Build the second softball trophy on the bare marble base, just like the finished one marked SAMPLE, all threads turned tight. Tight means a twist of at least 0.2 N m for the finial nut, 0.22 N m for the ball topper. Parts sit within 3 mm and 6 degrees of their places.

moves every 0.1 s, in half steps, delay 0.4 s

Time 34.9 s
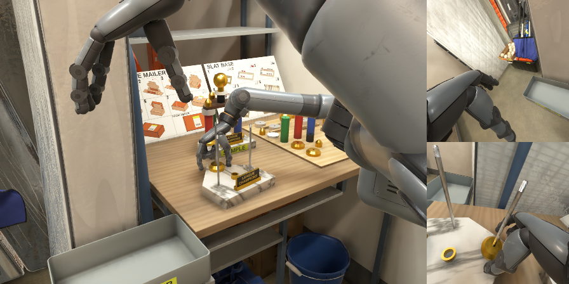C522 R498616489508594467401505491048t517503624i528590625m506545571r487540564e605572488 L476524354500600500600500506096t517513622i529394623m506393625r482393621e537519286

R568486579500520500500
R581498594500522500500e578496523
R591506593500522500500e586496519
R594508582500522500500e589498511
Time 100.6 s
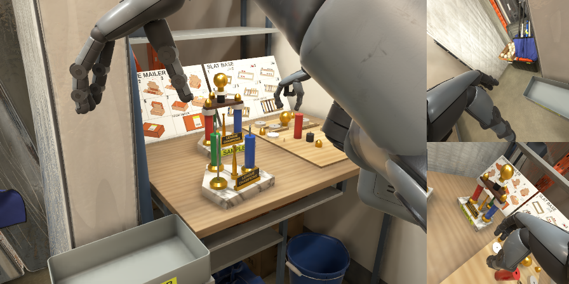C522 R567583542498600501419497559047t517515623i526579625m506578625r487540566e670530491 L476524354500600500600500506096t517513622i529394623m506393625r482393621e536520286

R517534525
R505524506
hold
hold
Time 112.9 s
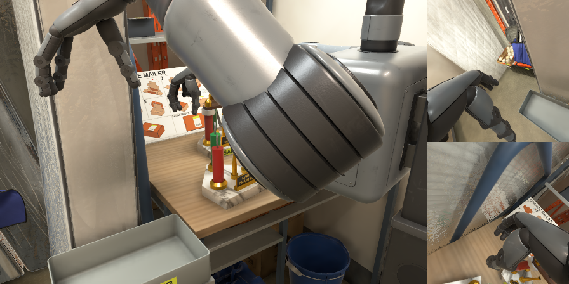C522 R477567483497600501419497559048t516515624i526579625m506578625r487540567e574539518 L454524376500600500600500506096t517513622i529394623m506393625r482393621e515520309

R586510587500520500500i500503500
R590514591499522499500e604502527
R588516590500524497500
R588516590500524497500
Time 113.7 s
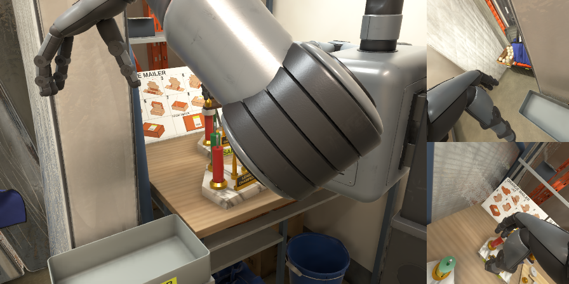C522 R501566507497600501432497574063t516507624i527586625m506586625r487540567e600539526 L454524376500600500600500506096t517513622i529394623m506393625r482393621e515520309

R587514588501522499500e590466471
R587516588501522499500
R588516590500524500500
R587514591500524500500
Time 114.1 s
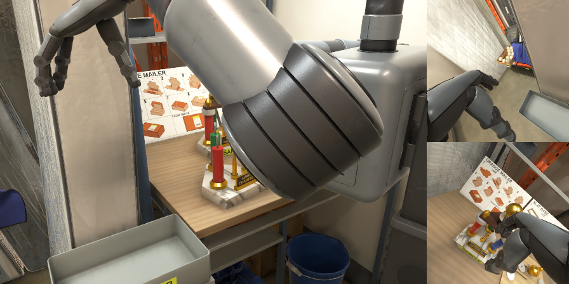C522 R523570530498600501447498585063t516507624i527586625m506586625r487540567e624537524 L454524376500600500600500506096t517513622i529394623m506393625r482393621e515520309

R588516593501522499500
R590516591501522499500
R588516590500522500500
R587516591500522500500
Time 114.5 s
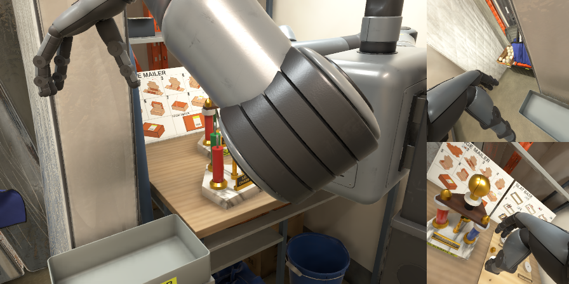C522 R540572547498600502460498592063t516507624i527586625m506586625r487540567e642530517 L454524376500600500600500506096t517513622i529394623m506393625r482393621e515520309

R588516593501524499500
R590516591501524499500
R590516591501522499500
R587516588501522499500
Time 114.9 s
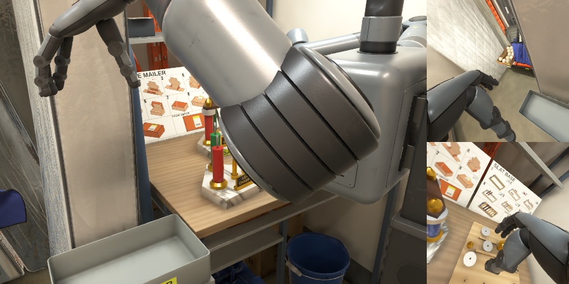C522 R562576569499600502478498598063t516507624i527586625m506586625r487540567e652522510 L454524376500600500600500506096t517513622i529394623m506393625r482393621e515520309

R582522585500522500500
R575534578500520500500
R561552563501516499500e489520515
R545570546501510499500e489526515
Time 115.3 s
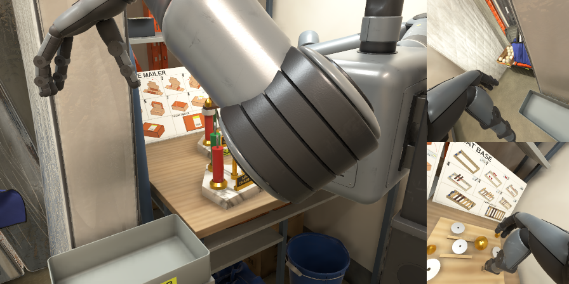C522 R581580589500600503495497600063t516507624i527586625m506586625r487540567e654520507 L454524376500600500600500506096t517513622i529394623m506393625r482393621e515520309

R526588528501506499500
R514602512501504499500
R503588503
R500564500
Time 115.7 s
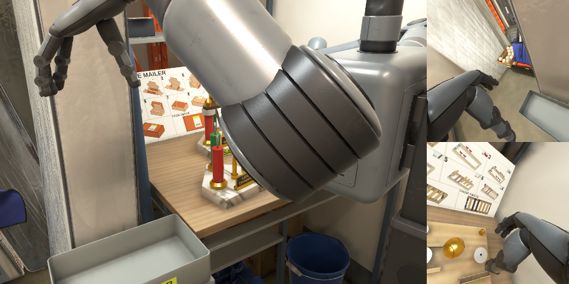C522 R597588604501600502508498600063t516507624i527586625m506586625r487540567e653524509 L454524376500600500600500506096t517513622i529394623m506393625r482393621e515520309

R499532499
R499510499
hold
hold
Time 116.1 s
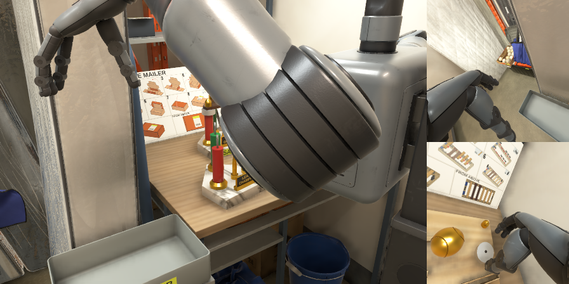C522 R599608607501600502511498599063t516507624i527586625m506586625r487540567e651533512 L454524376500600500600500506096t517513622i529394623m506393625r482393621e515520309

R499520499
R500540497
R500546497
R500538500
R500522500
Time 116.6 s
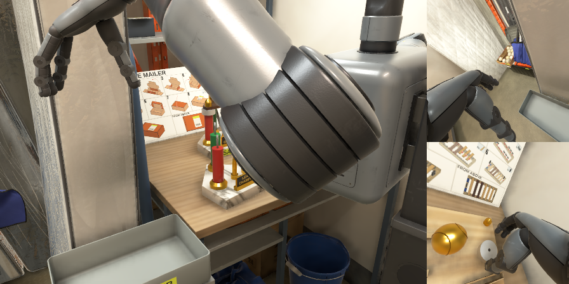C522 R599610607501600503511497599063t516507624i527586625m506586625r487540567e650535513 L454524376500600500600500506096t517513622i529394623m506393625r482393621e515520309

hold
hold
Rt501503500i500498500m500497500
Rt500505500i500495500m500495500
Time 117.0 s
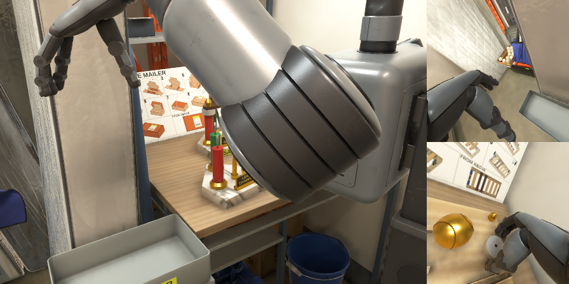C522 R599619607502600503511497599063t516507624i527586625m506586625r487540567e649539514 L454524376500600500600500506096t517513622i529394623m506393625r482393621e515520309

Rm500495500
Rt500505500i500495500m500495500
Rt500504500i500495500m500495500
Rt500504500i500495500m500495500
Rt500504500i500495500m500494500
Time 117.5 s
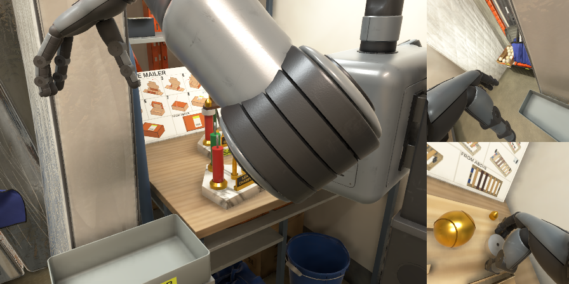C522 R599620607501600503511497599062t517507624i527585625m506585625r487540567e649540514 L454524376500600500600500506096t517513622i529394623m506393625r482393621e515520309

Rt500504500i500495500m500494500
Rt500504500i499495500m500494500
Rt501500500i499494500m500499500
Rt501507499i500497499m500497498r500500499
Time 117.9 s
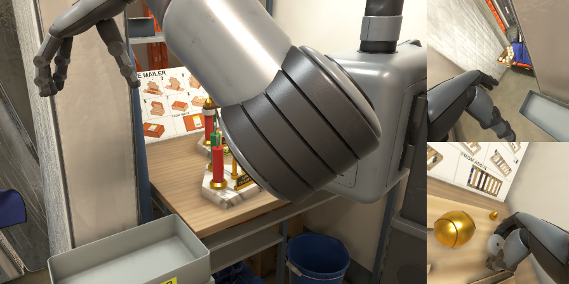C522 R599620607501600503511497599049t516512624i526578625m506578625r487540567e649540514 L454524376500600500600500506096t517513622i529394623m506393625r482393621e515520309

Rt501515498i500495499m500494498r500500497
R500496500t501521496i500493498m500492497
R499474499t501519497r500500497
R497446497t501520497i499490498m500490498r500500497
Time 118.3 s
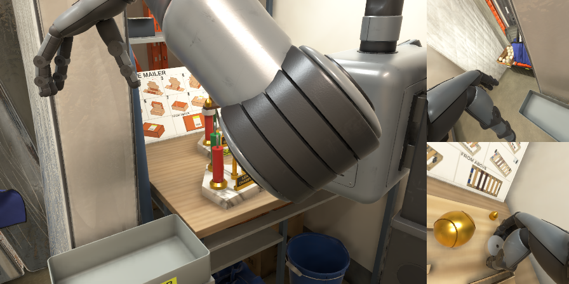C522 R599620607501600503511497599044t517513624i526573625m506573625r487540567e649540514 L454524376500600500600500506096t517513622i529394623m506393625r482393621e515520309

R489422488500498500500r500500497
R478410474500494500500r500500497
R459418453500490500500
R445438434499486499500m500490497r500501497
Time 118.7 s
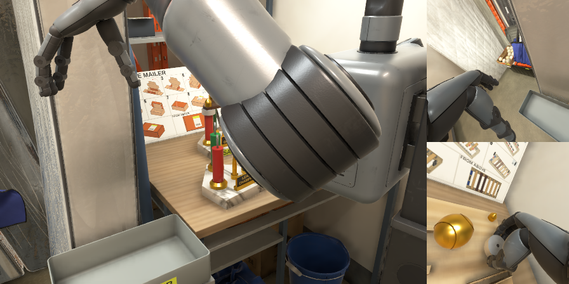C522 R599616607501600503511497599041t516516623i526574625m506573624r487540563e649539514 L454524376500600500600500506096t517513622i529394623m506393625r482393621e515520309

R430458418499482499500
R420470408499478501500
R415476402499478501500r500501499
R413476400497478500500
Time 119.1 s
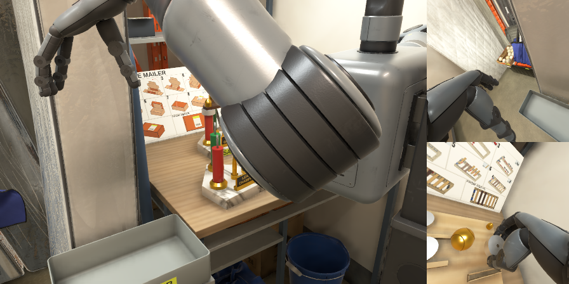C522 R592599599501600503505497600041t516516623i526573625m506572625r487540560e653529510 L454524376500600500600500506096t517513622i529394623m506393625r482393621e515520309

R412476402499478499500
R412478402500478500500t502520497r500501499
R413478400499478501500e479514519
R413476400499476501500
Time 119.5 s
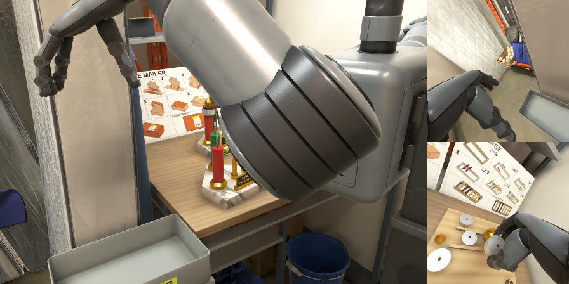C522 R575592579501600503490497599041t516516623i526573625m506572625r487541558e654523508 L454524376500600500600500506096t517513622i529394623m506393625r482393621e515520309

R413476400499476501500
R413478400497478500500
R415478402499478499500
R413478403500478500500e426546541
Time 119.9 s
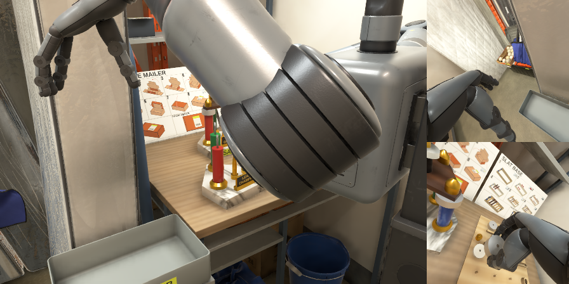C522 R556587557500600503473497596041t516516624i526573625m506572625r486542557e652525510 L454524376500600500600500506096t517513622i529394623m506393625r482393621e515520309

R413478400500478500500e414536536
R413476400500478500500
R413476400499476501500
R413476403499476501500
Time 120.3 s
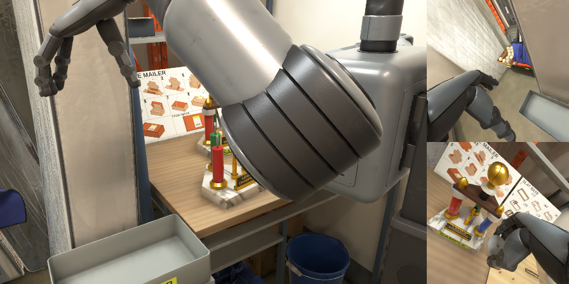C522 R537582536500600503457498590041t516516624i526573625m506572625r486543557e641534518 L454524376500600500600500506096t517513622i529394623m506393625r482393621e515520309

R416478403500478500500
R420478408500480500500e388506497
R436482425499484501500e414496492
R455488449499488501500
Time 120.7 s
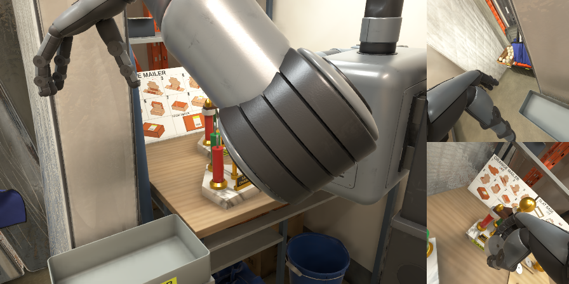C522 R518577514499600502443498582041t516516624i526573625m506572625r486543557e620542525 L454524376500600500600500507096t517513622i529394623m506393625r482393621e515520309

R478496474
hold
R501500501
hold
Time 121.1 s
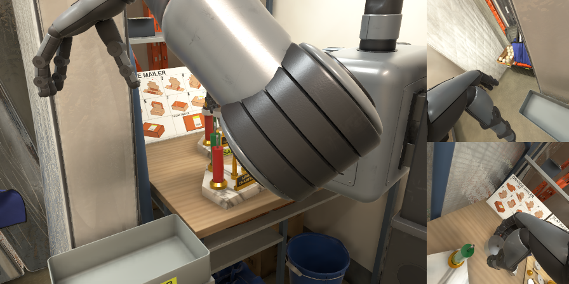C522 R502573496499600502432498573041t516516624i526573625m506572625r486543557e597544525 L454524376500600500600500506096t517513622i529394623m506393625r482393621e515519309

R500500497
R496502484501500499500
R491504473
R490504468501500499500
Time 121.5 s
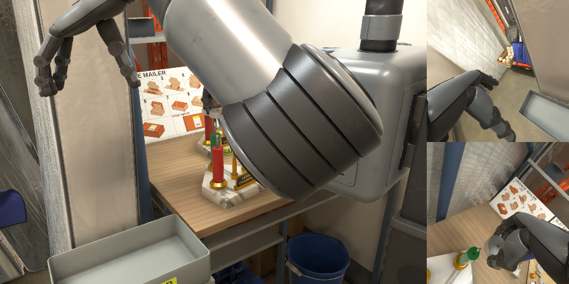C522 R500573494499600502431498572041t516516624i526573625m506572625r486543557e593544524 L454524376500600500600500506096t517513622i529394623m506393625r482393621e515520309

R493506471501500499500
R495508483
R499510496
R501510501
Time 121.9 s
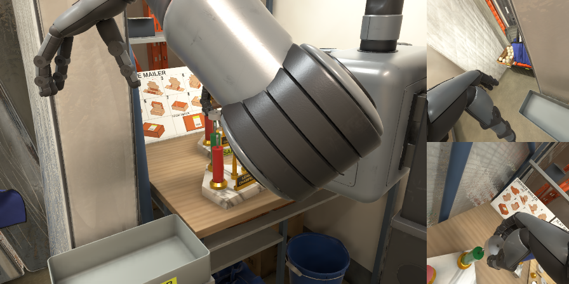C522 R499573490500600502431498572041t516516624i526573625m506572625r486543557e590544524 L454524376500600500600500506096t517513622i529394623m506393625r482393621e515520309

R501508501
R500504500
hold
hold
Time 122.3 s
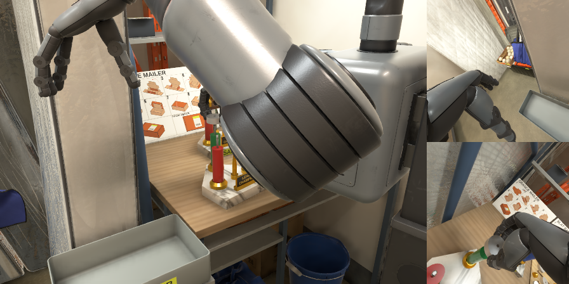C522 R498575487500600503431498572041t516516624i526573625m506572625r486543557e587545522 L454524376500600500600500506096t517513622i529394623m506393625r482393621e515520309

R500524500
R500546500
R500544500
R501528499
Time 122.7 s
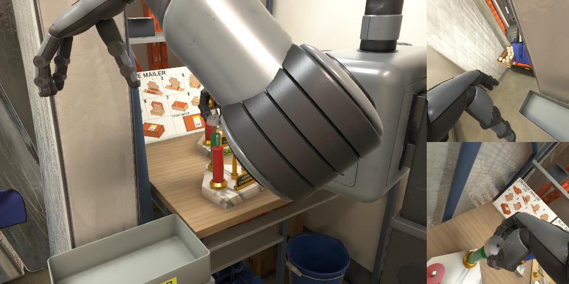C522 R498576487500600503431498572041t516516624i526573625m506572625r486543557e587546522 L454524376500600500600500506096t517513622i529394623m506393625r482393621e515520309

R501514499
hold
hold
hold
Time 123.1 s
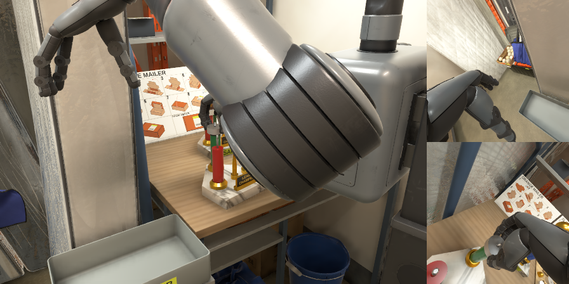C522 R498583487500600503431498572041t516516624i526573625m506572625r486543557e588549522 L454524376500600500600500506096t517513622i529394623m506393625r482393621e515520309

Rt501510499i500495500m500495499
Rt500501500i500499500m500499500
Rt500499500i500501500m500501500
Rt500499500i500502500m500502500
Rt500498500i500502500m500502500
Rt500498500i500503500m500503500
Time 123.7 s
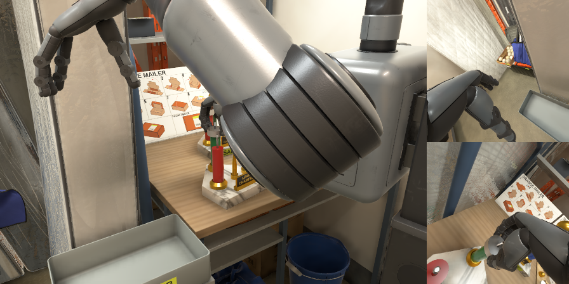C522 R498585487500600503431498572041t516515624i526574625m506573625r486543557e588550522 L454524376500600500600500506096t517513622i529394623m506393625r482393621e515520309

Rt500493500i501508500m500510500r500499504
Rt500493500i501510500m500511500r500498506
Rt500495500r500498507
Rr500499505
Rt501500500r500500504
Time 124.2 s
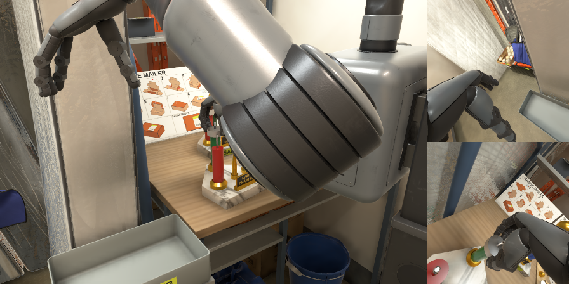C522 R498585487500600503431498572046t516513624i526576625m506575625r486543557e588550522 L454524376500600500600500506096t517513622i529394623m506393625r482393621e515520309

hold
Rr500500502
hold
R500486500
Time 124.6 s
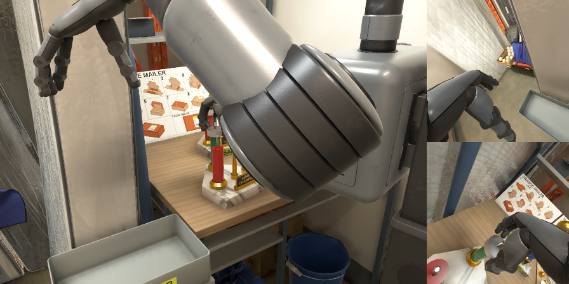C522 R498585487500600503431498572063t516506624i527586625m506586625r487540564e588550522 L454524376500600500600500506096t517513622i529394623m506393625r482393621e515520309

R500460500e494474503
R500426500
R501394501
R501374501e489424502
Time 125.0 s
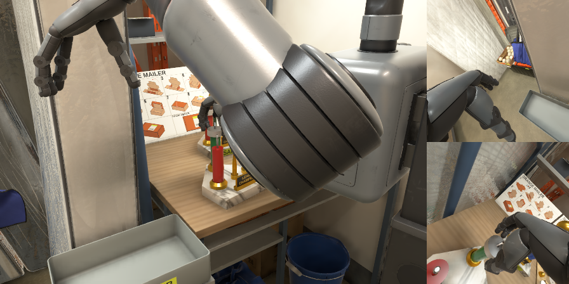C522 R498585487500600503431498572063t517507624i527586625m506586625r487540567e588550522 L454524376500600500600500506096t517513622i529394623m506393625r482393621e515520309

R500368500e494384497
R503374506501498499500e510376493
R508388514500496500500e522404491
R514412533500492500500e537446499
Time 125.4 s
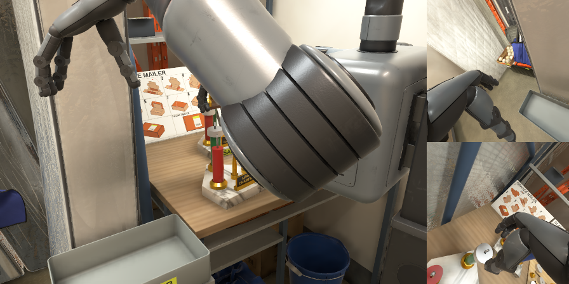C522 R498567487500600503431498572063t517507624i527586625m506586625r487540567e586543523 L454524376500600500600500506096t517513622i529394623m506393625r482393621e515520309

R525440556501486499500
R536474581501482499500
R544504601501476499500
R549522612504472499500
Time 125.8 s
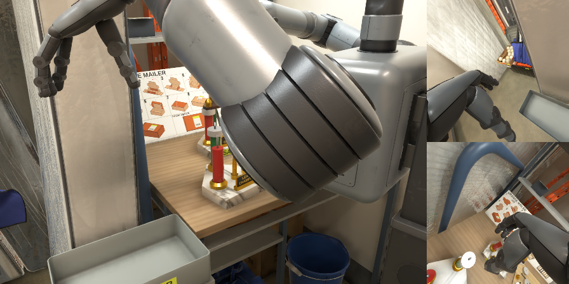C522 R499543489500600503430498571063t517507624i527586625m506586625r487540567e588520522 L454524376500600500600500506096t517513622i529394623m506393625r482393621e515520309

R553530617504472499500
R553532617504472499500
R552532615504472499500
R553532617504472499500
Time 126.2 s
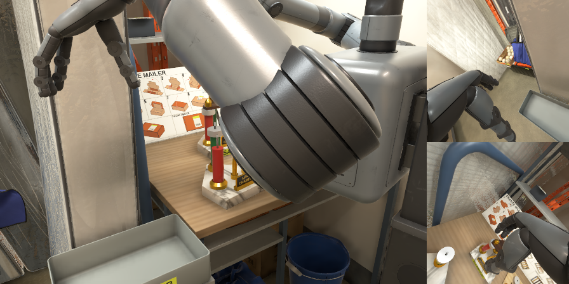C522 R506536505501600504421498561063t517507624i527586625m506586625r487540567e604520524 L454524376500600500600500506096t517513622i529394623m506393625r482393621e515520309

R552532618504470499500
R552532618504470499500
R552530618506472500500
R552530618506472500500
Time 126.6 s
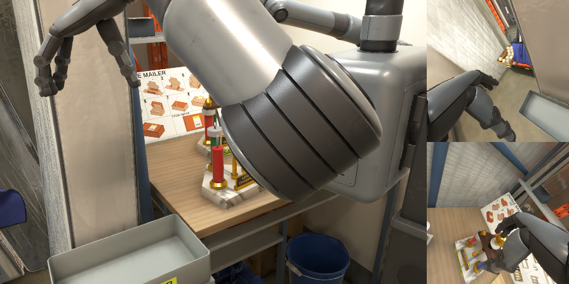C522 R519543533500600508409497540063t517507624i527586625m506586625r487540567e626525523 L454524376500600500600500506096t517513622i529394623m506393625r482393621e515520309

R555530618506470497500
R553532617506470497500
R552532618506472497500
R548540611506474497500
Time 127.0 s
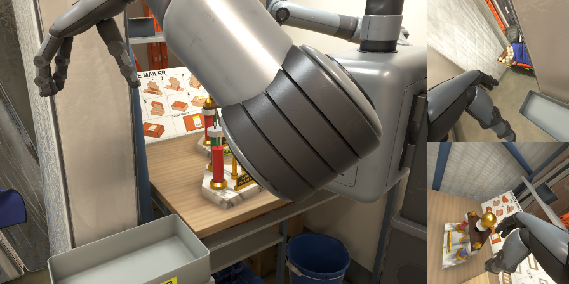C522 R531550559498599511402496520063t517507624i527586625m506586625r487540567e635527520 L454524376500600500600500506096t517513622i529394623m506393625r482393621e515520309

R543550597504476499500
R534568575504482499500
R522586550504488499500e473524506
R514608530504492499500e486532502
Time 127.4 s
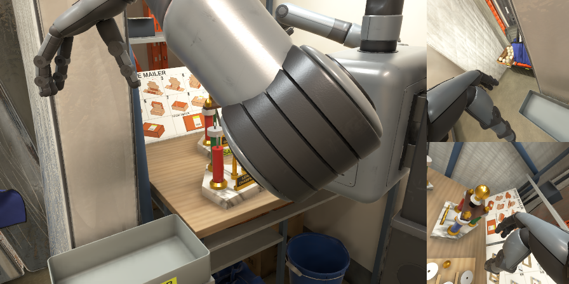C522 R541556582497599513400497501063t517507624i527586625m506586625r487540567e631532522 L454524376500600500600500506096t517513622i529394623m506393625r482393621e515520309

R507622513e497540500
R503628503
R500630500
R500610500
